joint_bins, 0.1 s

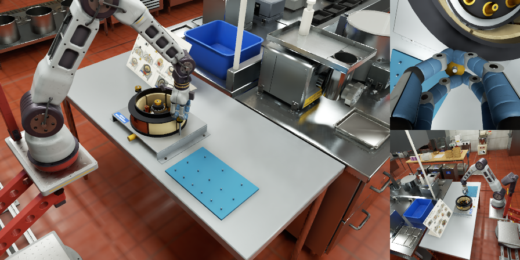R joints 18 28 113 2 40 -48, 742 -149 146, -2 3 -100, 89 46 0, 0, tips 20 -7 148, 18 2 145, -18 12 149, -18 5 141. Torso joints 432. Base. Camera 31 -988 1012, 52 55 -65, 74 -67 3

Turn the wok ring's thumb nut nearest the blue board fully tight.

128 128 128 128 128 128 0 128 116 132 128 142 134 128 143 135 128 115 134 128 128 128 128
